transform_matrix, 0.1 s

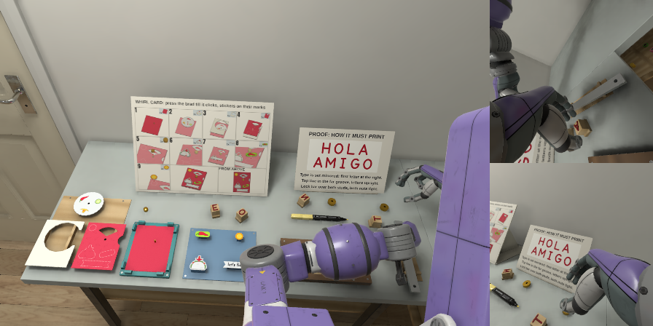R 603 -210 132, 6 49 -87, 98 14 14, 36, tips 15 21 125, 24 72 125, 6 72 125, -10 41 66. L 468 -152 69, 41 15 -90, -35 94 0, 37, tips 15 -21 124, 24 -72 125, 6 -73 125, -10 -40 66. Base. Camera -17 260 894, 67 -1 -74, 4 -100 5
right matrix: -0.188 0.981 0.057 0.603 0.863 0.137 0.486 -0.210 0.468 0.140 -0.872 0.132; gripper: 0.036; thumb: 0.015 0.021 0.125; index: 0.024 0.072 0.125; middle: 0.006 0.072 0.125; ring: -0.010 0.041 0.066
left matrix: -0.839 -0.351 0.415 0.468 -0.317 0.936 0.152 -0.152 -0.442 -0.004 -0.897 0.069; gripper: 0.037; thumb: 0.015 -0.021 0.124; index: 0.024 -0.072 0.125; middle: 0.006 -0.073 0.125; ring: -0.010 -0.040 0.066
base: 0.000 0.000 0.000

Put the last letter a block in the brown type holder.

right thumb: 0.015 0.020 0.125
left matrix: -0.840 -0.355 0.411 0.471 -0.319 0.935 0.157 -0.154 -0.440 0.000 -0.898 0.066; index: 0.024 -0.073 0.125; ring: -0.010 -0.041 0.065
